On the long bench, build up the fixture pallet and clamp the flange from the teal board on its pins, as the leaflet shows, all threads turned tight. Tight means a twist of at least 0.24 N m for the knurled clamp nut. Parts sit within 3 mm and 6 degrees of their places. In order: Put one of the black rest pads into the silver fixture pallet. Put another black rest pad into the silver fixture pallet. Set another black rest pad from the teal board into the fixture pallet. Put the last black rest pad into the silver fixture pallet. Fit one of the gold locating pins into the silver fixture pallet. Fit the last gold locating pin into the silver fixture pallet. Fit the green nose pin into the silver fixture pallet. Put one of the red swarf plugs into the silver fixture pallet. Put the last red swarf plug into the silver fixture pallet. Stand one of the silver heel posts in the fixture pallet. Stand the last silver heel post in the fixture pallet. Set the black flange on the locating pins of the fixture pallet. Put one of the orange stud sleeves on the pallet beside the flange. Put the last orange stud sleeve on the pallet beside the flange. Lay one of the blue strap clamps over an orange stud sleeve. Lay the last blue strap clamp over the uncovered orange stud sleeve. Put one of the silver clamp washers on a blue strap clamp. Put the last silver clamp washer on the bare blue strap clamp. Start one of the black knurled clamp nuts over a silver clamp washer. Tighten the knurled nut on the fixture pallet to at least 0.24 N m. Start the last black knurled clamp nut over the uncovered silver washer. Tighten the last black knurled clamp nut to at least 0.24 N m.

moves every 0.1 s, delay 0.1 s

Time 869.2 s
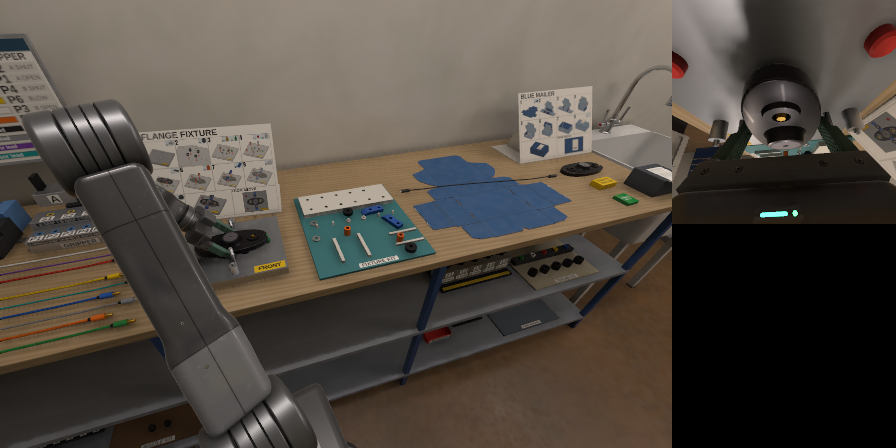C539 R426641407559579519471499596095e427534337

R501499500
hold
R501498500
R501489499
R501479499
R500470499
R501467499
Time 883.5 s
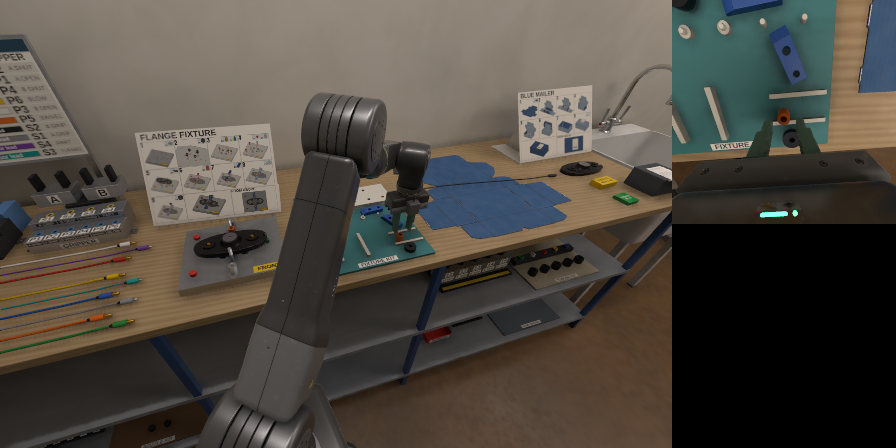C539 R550638421500600500596500529034e505536352

hold
R499500499
R499508499
R500516499
R500517499
R500513498
R499507499
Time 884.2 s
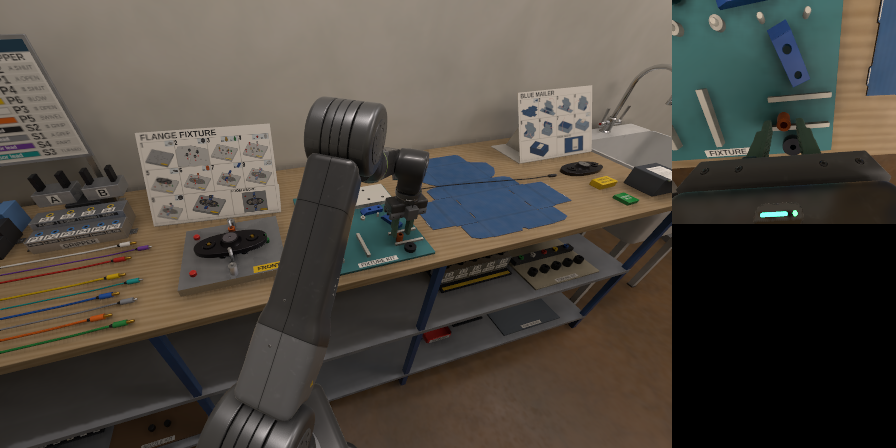C539 R550643421500600500596500529034e506538354

hold
R500499499
R500498498500500500476
hold
R499499499
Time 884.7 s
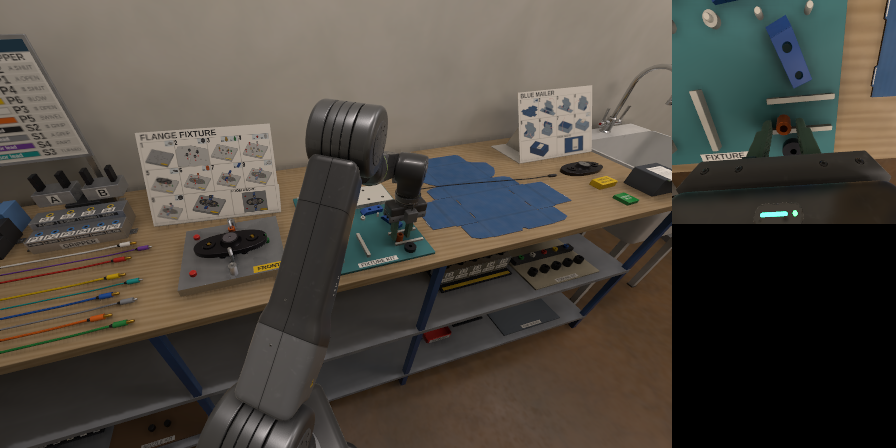C539 R550645421500600500596500529034e506538355

hold
hold
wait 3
R500489499
R498477498
R490462497
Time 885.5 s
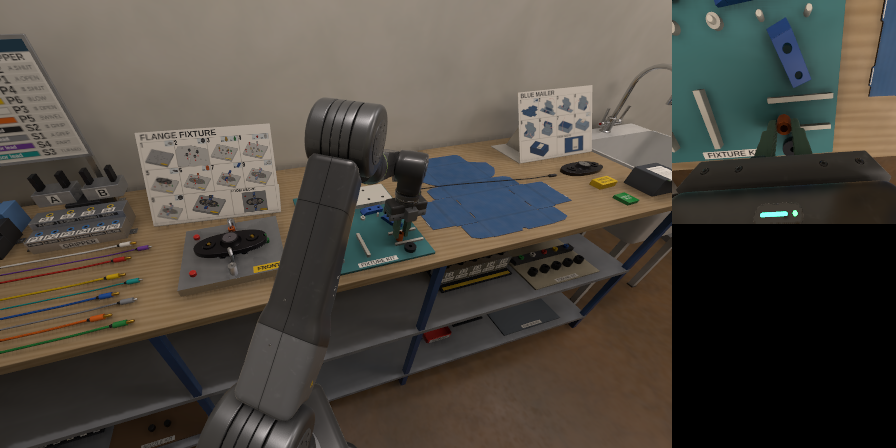C539 R550642421500600500596500529020e506538354

R480453495
R466454491
R453462487
R444474486
R440484485
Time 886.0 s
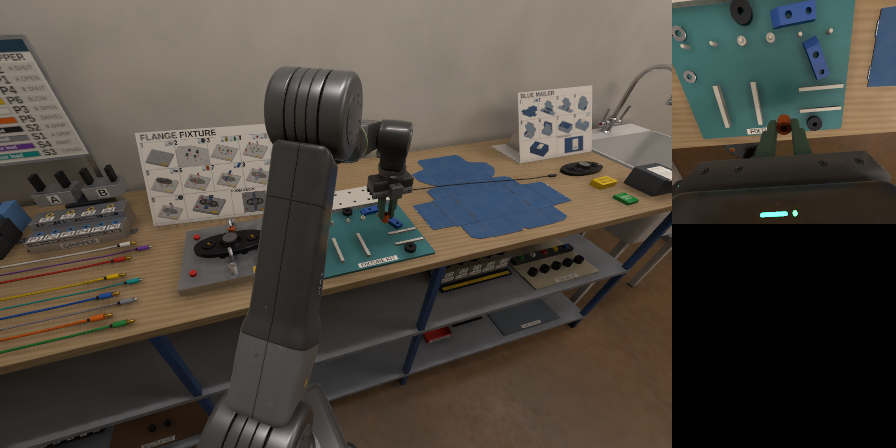C539 R533621417500600500596500529020e496526343

R438492485
R437496484
R437498484
R438499484
R438499484
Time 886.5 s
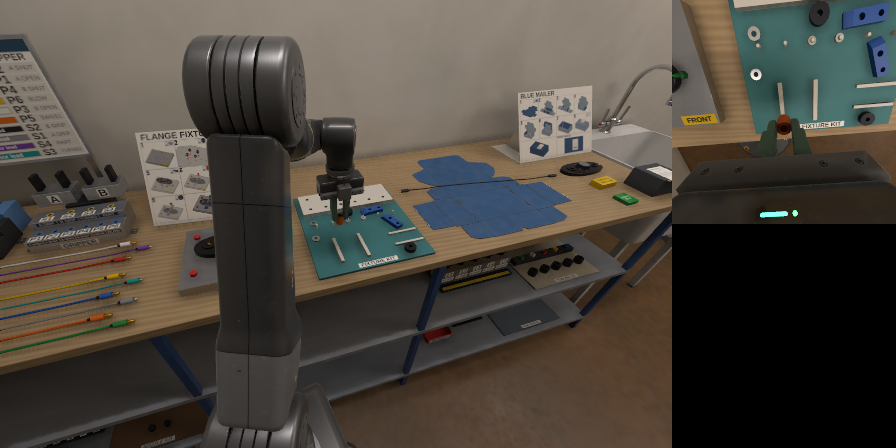C539 R501618409500600500596500529020e481516331

R437499484
R437499484
R437500485
R437500485
R438500485
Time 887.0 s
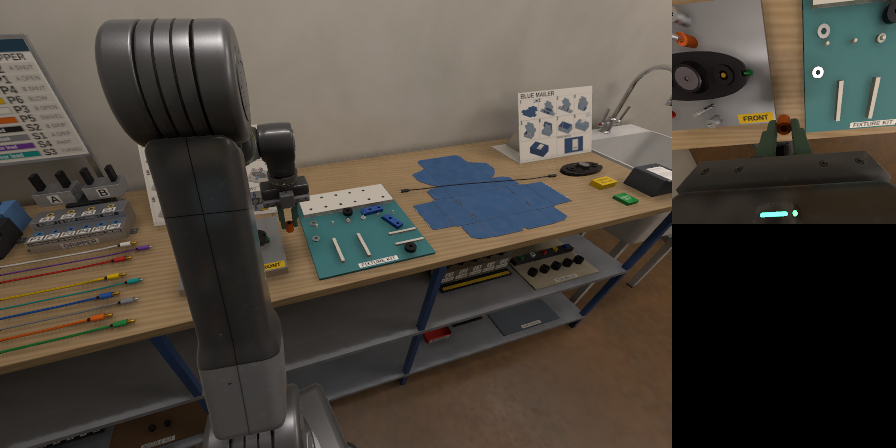C539 R467619401501600500596499529020e469512322

R438500485
R439502485
R445505486
R455508489
R472510494
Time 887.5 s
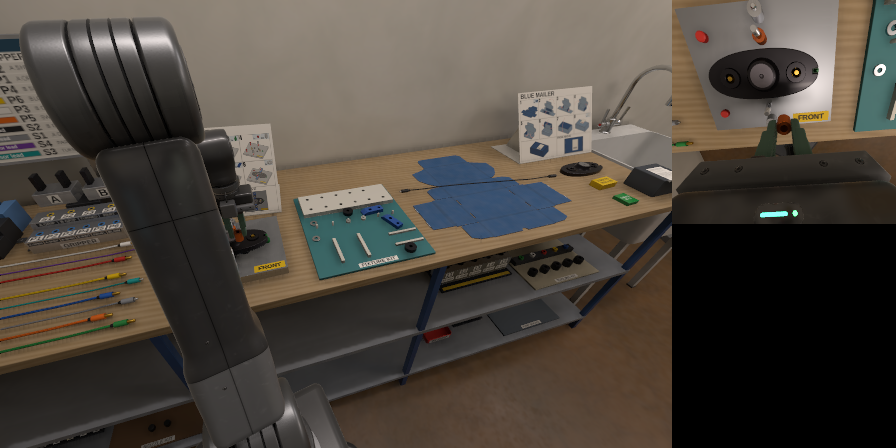C539 R434621392501600500596499529020e457513318

R488511497
R497508499
R500504499
hold
hold
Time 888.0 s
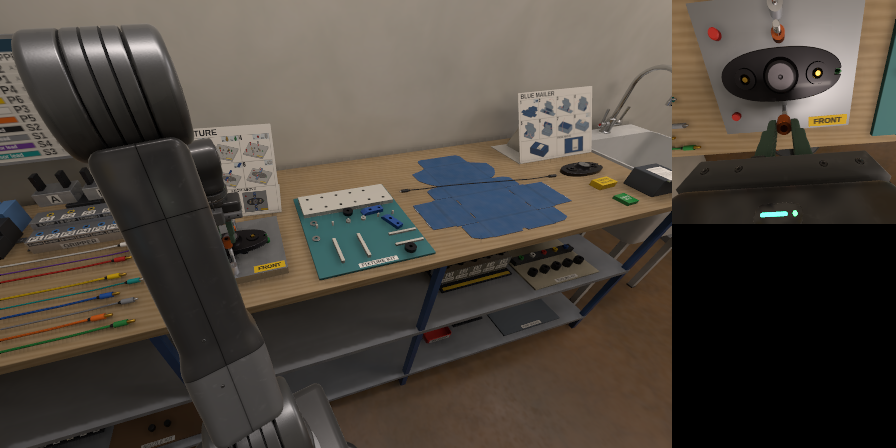C539 R431624392500600500596500529020e455514319

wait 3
R501500500
hold
hold
R501499499
hold
R501500499
R501504499
R501508498
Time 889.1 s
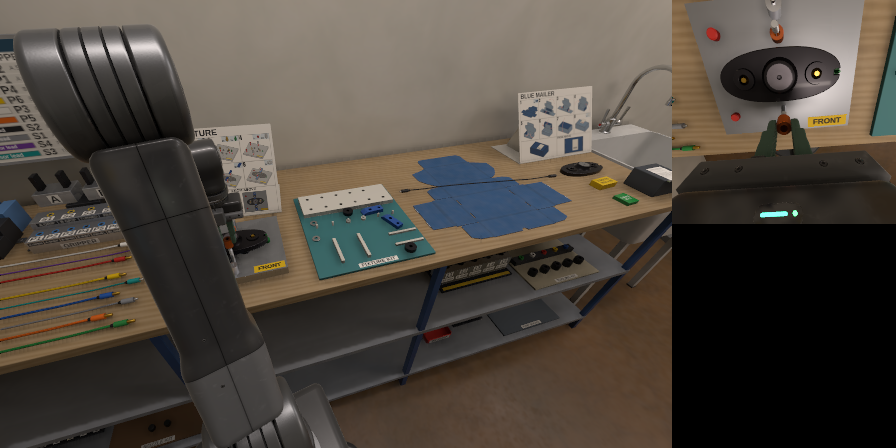C539 R431625392500600500596500529020e455514320

R500513499
R500517499
R500523499
R500525499
R500523499
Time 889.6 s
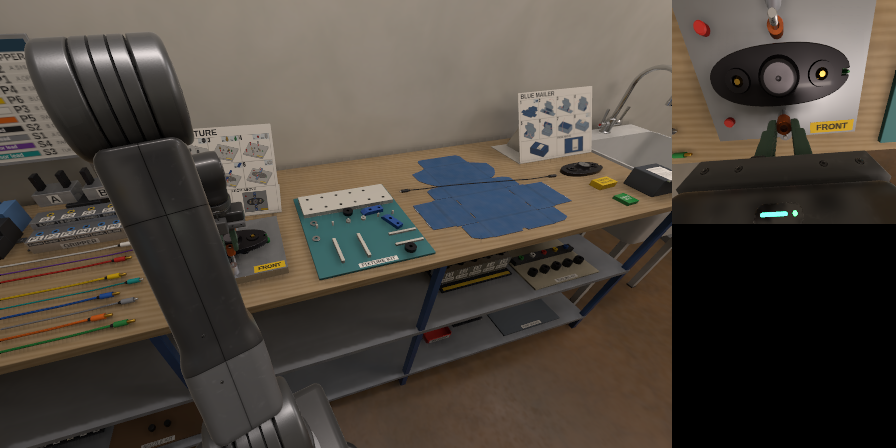C539 R431633392500600500596500529020e453516323

R501518499
R501510499
hold
hold
R500500499500500500510
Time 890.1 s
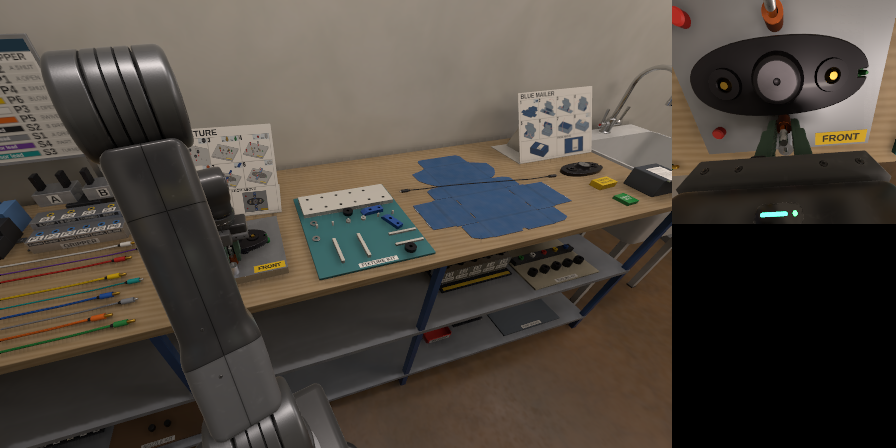C539 R431641392500600500596500529020e451518328

R500500499500500500508
hold
hold
R501499499
hold
hold
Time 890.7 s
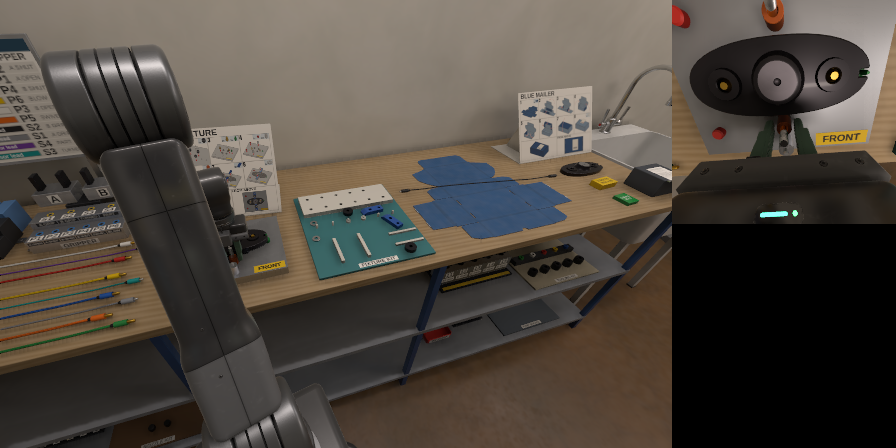C539 R431641392500600500596500529028e451518328

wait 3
R500488499
R500477499
R501468499
R505465502500500500507
R517471511500502500500
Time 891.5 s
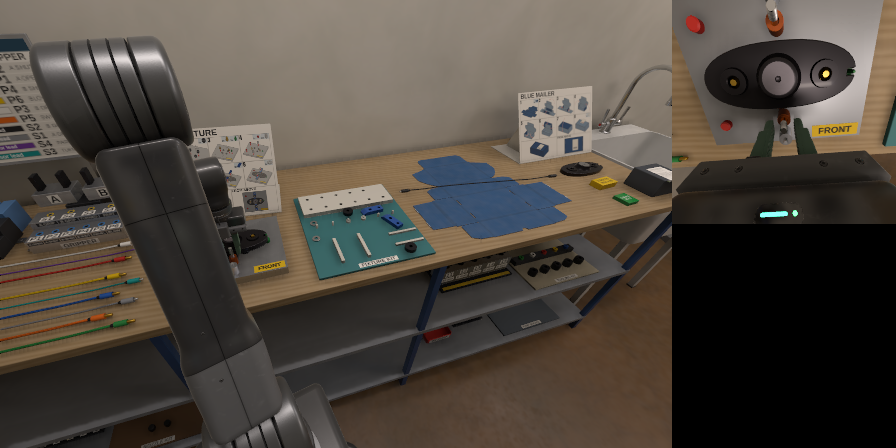C539 R432631392500600500596500529028e455515321

R531482520500506500500
R544492528500512500500
R552497532500517500500
R556499535500522499500
R556500535500525499500
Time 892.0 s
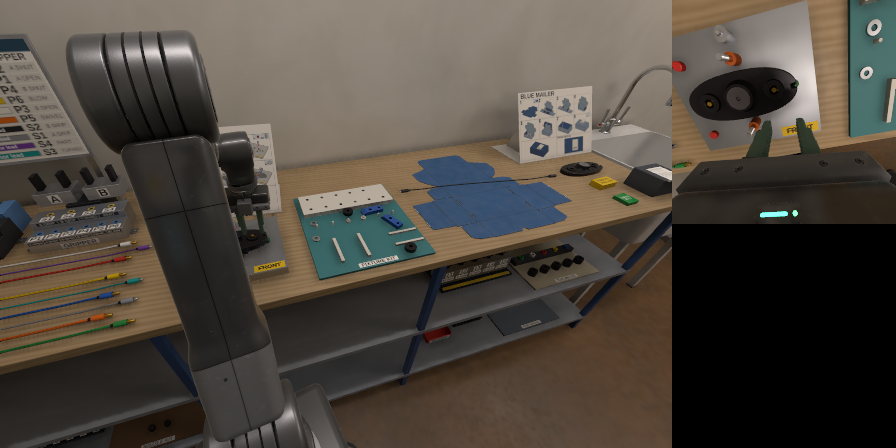C539 R449624403499600500599501514035e461515326

R555500535500527499500
R555500535500529500500
R555499535501530500500
R555499534501530499500
R555499534500530499500
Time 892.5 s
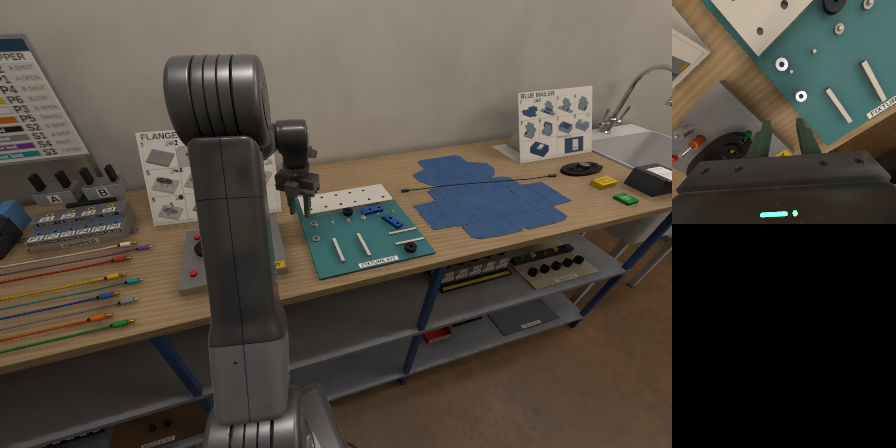C539 R478624423499600499593500463035e471523341

R554500535500530499500
R554500535501529499500
R554501534501527500500
R554505533501524500500
R552512533500521499500
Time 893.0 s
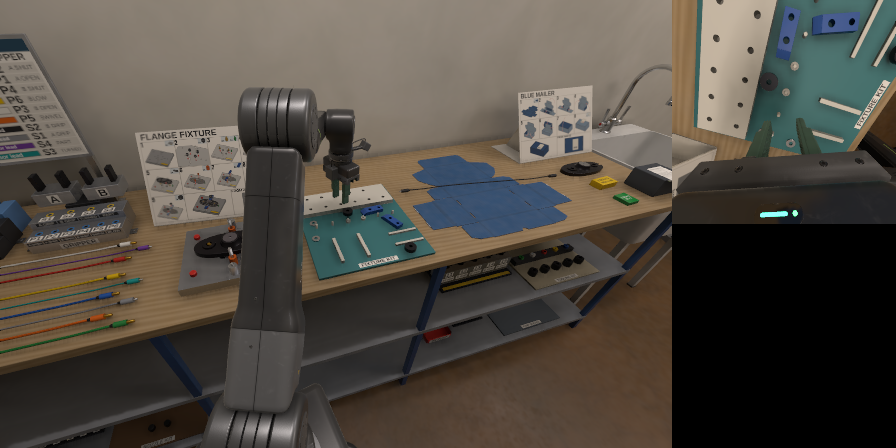C539 R510625444499600499557500418035e487540362

R545522529500517499500
R536531523501512500500
R521530512501506500500
R508524504
R500513500501500499500
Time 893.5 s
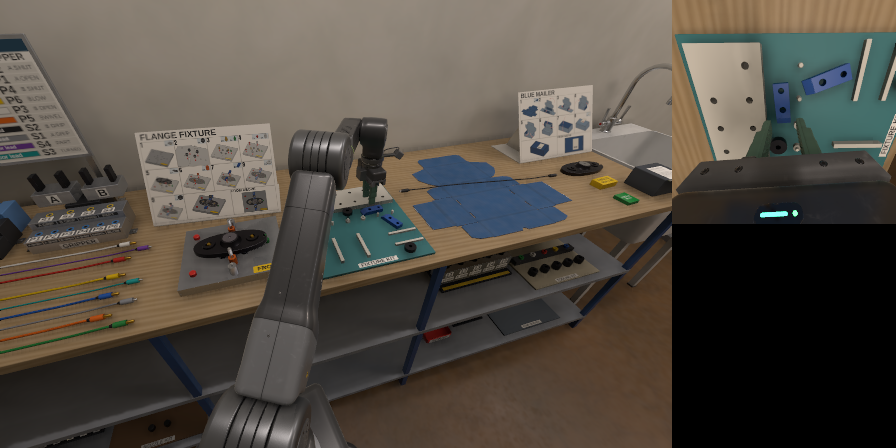C539 R529637456499600499537499407035e495557372

R499506499
hold
hold
hold
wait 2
R498498498
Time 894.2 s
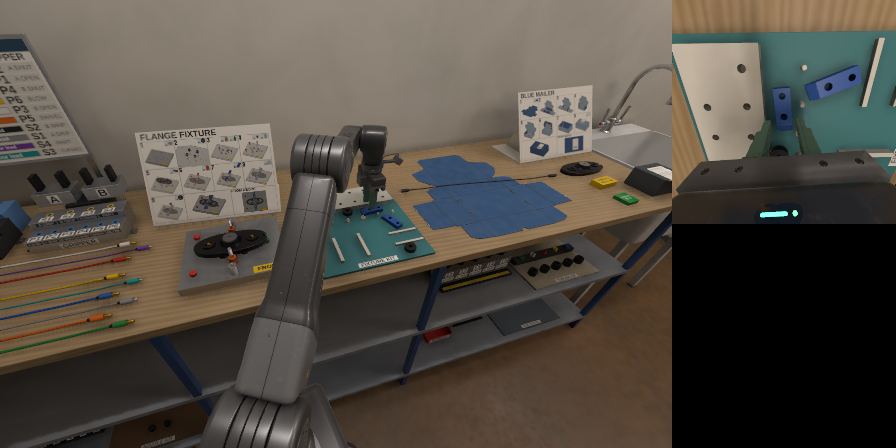C539 R529641457500600500537500407035e495558374

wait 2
R500499498
hold
R500500498
R499508499
R499516499
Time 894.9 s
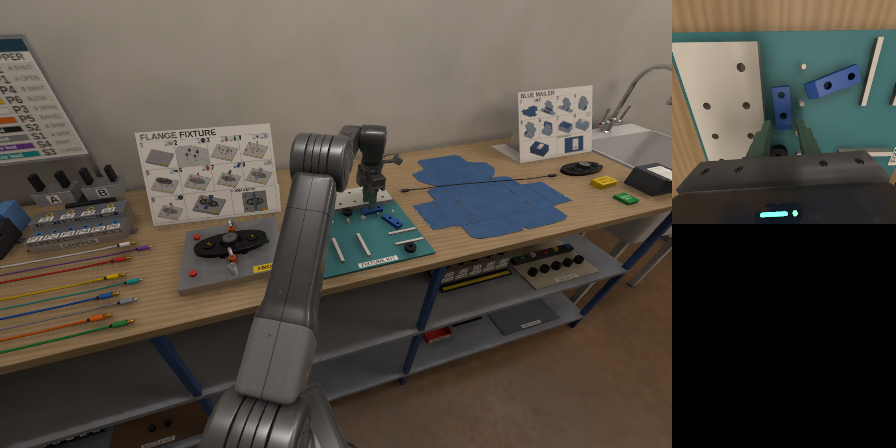C539 R529641456500600500537500407035e495558374

R499517498
R500512498
R500506498
R500502499
hold
